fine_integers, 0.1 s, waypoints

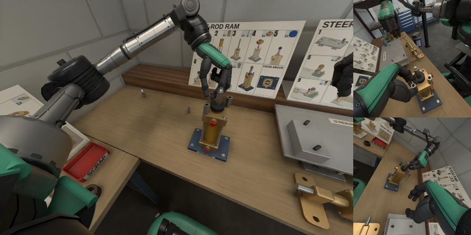R 441 -183 1121, 2 0 -100, 34 94 0, 26, tips 14 26 124, 24 67 125, 6 67 125, -10 40 66, -21 39 59. L 470 77 1047, -34 1 -94, 3 100 0, 7, tips 16 -36 124, 25 -56 126, 6 -59 125, -9 -40 58, -22 -40 52. Base. Head 24 36. Camera 154 35 1256, 63 33 -71, 40 -91 -7
44130,-18325,112098,5320,30810,32,2578,1448,2647,12405,2367,6705,12524,622,6745,12494,-993,4019,6592,-2106,3865,5926,46960,7660,104653,-414,-27990,-11,654,1644,-3586,12392,2476,-5606,12552,629,-5875,12529,-946,-4024,5757,-2159,-4036,5228,0,0,0,4204,6297

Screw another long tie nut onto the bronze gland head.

44110,-18264,112095,5537,30847,-41,2579,1462,2639,12404,2365,6709,12522,620,6749,12491,-1030,3952,6543,-2070,3863,5921,47126,7645,104658,-2076,-27841,-239,1237,1590,-3285,12327,2457,-5818,12565,615,-6271,12525,-955,-3987,5828,-2146,-3989,5320,-32,-33,-8,4196,6153
